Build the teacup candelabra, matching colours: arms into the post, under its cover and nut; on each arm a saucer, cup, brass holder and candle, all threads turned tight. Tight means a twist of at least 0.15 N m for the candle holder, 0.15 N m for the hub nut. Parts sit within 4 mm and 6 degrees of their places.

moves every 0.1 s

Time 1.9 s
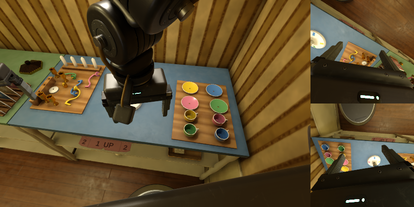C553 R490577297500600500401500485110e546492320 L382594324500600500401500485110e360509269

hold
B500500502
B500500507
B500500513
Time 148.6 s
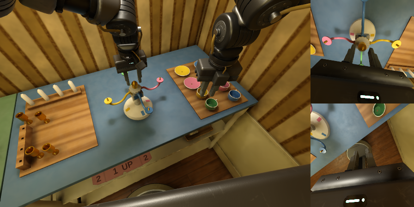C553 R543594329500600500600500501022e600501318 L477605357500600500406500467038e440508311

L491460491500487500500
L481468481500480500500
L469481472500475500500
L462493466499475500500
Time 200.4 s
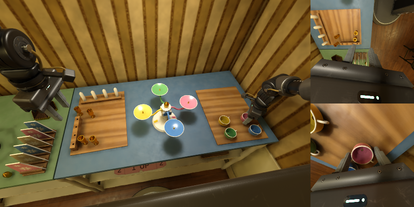C553 R635685358500600500554500584062e626573312 L427594311500600500491500400038e380495282

R500500500500500500460
R500499500500500500460
R500499500500500500490
R500499500500500500490
R500500500500500500490
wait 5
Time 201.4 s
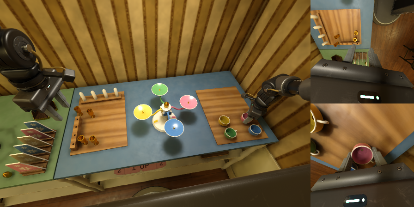C553 R635685358500600500554500584057e626573312 L427594311500600500491500400038e380495282

R500484500
R500468500
R500454499500499500500
R497450498
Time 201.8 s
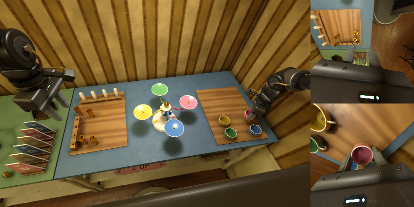C553 R635674358500600501554499584057e631564309 L427594311500600500491500400038e380495282

R487450500499498500500
R475455501499498500500
R461466502499498500500
R452476502499498500500
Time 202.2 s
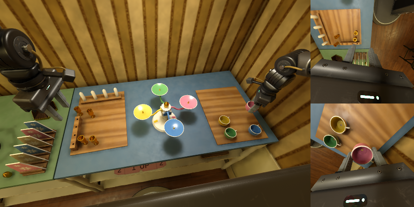C553 R625655358500600500552500586057e634553307 L427594311500600500491500400038e380495283

R446484503500498500500e488489514
R445488502500498500500
R445490502
R445492502500498501500
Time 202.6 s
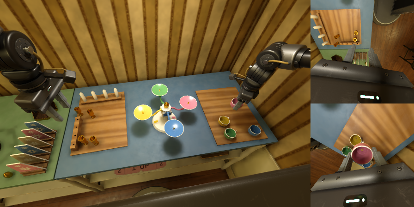C553 R602650360501600500549499587057e628551314 L427595311500600500491500400038e380496283

R446492502
R445492502500498500500
R445492502
R445492502499498500500e466495524
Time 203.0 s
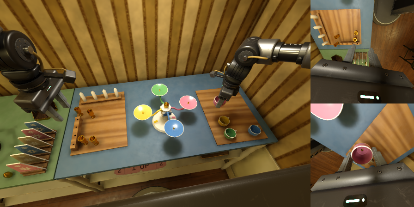C553 R579647361500600501547499588057e618550323 L427595311500600500491500400038e380496283

R444491501e465494524
R447491502500498501500e465495520
R454492502 Le500500500
R463495501
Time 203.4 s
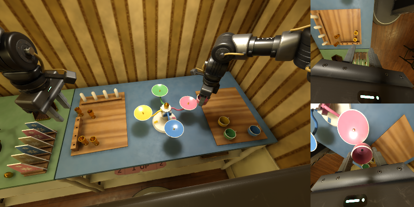C553 R557644362500600500545500589057e603549331 L427595311500600500491500400038e380496283

R479498500
R492497501500499500500
hold
R501500500500500500500
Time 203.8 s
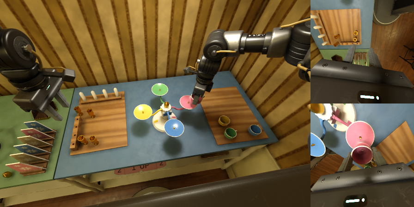C553 R551642362500600500544500590057e599548333 L427594311500600500491500400038e380495283

R499500501
R491504505
R482509509
R482511508
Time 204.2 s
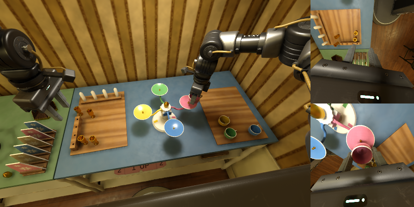C553 R548644364500600500544500590057e595550335 L427594311500600500491500400038e380495283

R487511506
R494508503
R499507500
R501509499
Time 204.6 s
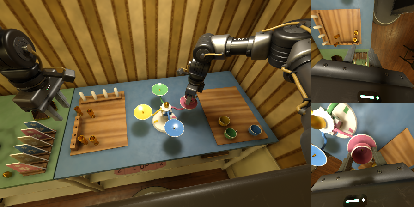C553 R545648365500600500544500590057e591552336 L427594311500600500491500400038e380495282

R501511500
R500507500
hold
hold
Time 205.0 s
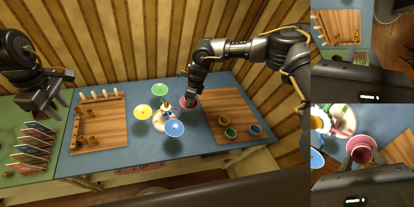C553 R545651365500600500544500590057e591554336 L427594311500600500491500400038e380495282

R500500500
hold
R500500500500500500513
hold
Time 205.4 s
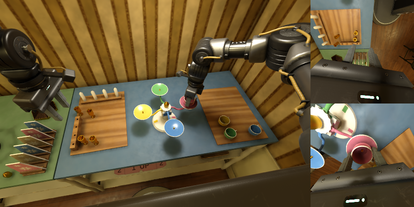C553 R545651366500600500544500590057e590554336 L427594311500600500491500400038e380495283

hold
hold
R500497499500501500500
R500482499500504500500e502487501
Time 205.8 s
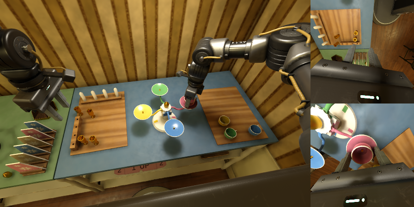C553 R545651365500600500545500589070e590554336 L427594311500600500491500400038e380495283

R502468499500510500500e507478499
R514470497500524500500e517478495
R527481493500538500506e526485490
R537491490500544500500e533494486
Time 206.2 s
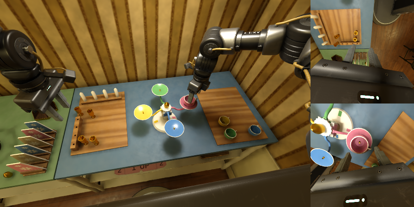C553 R550640364500600501572500570070e598547334 L427595311500600500491500400038e380495283

R542497488500546500500e537499483
R544499488500546500500
R545500487500547500500e536496479
R545500487499546500500e537495477
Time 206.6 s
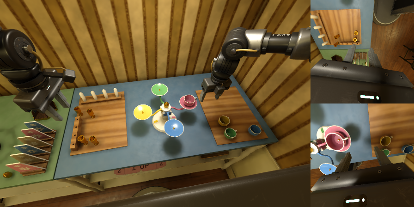C553 R568639359500600501600500509070e613546326 L427594311500600500491500400038e380495283

R545499487499546500500e536501475
R546500486500547500500e536504472
R546500487500547500500
R545500487500545500500
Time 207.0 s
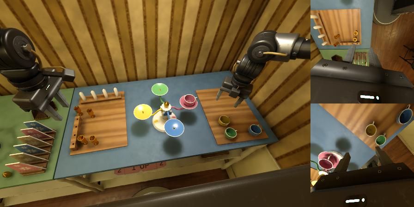C553 R588639353500600501583501444076e628546314 L427594311500600500491500400038e380495282

R544500487500545500500
R544500488500546500500
R545500487499547500500
R545500487499546500500e522501472
